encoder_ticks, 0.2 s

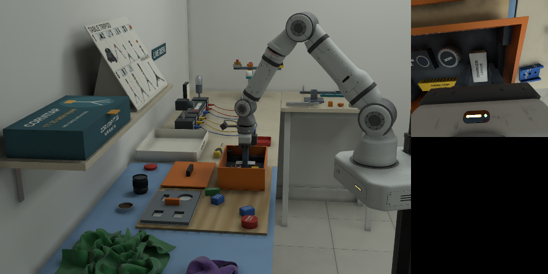R joints 37 37 114 0 29 -18, 448 -291 48, 0 0 -100, -32 -95 0, 43. Torso joints 512. Base. Camera 923 1564 743, -16 -94 -29, -98 17 -2
2468,2474,3341,2050,2377,1838,43,512,0,0,2048

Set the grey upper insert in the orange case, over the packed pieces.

2461,2444,3339,2050,2408,1846,43,512,0,0,2048
